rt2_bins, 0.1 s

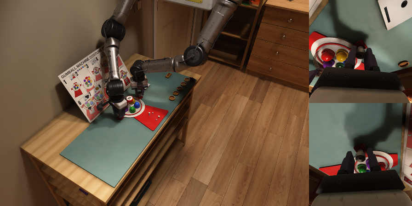R 495 -133 54, 0 0 -100, -27 -96 0, 36. L 299 -132 52, 0 0 -100, -70 71 0, 24. Base. Camera 1185 494 999, -62 -37 -69, -51 86 0

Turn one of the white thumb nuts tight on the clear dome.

0 128 128 128 128 128 128 205 128 128 128 128 128 128 203 128 128 128
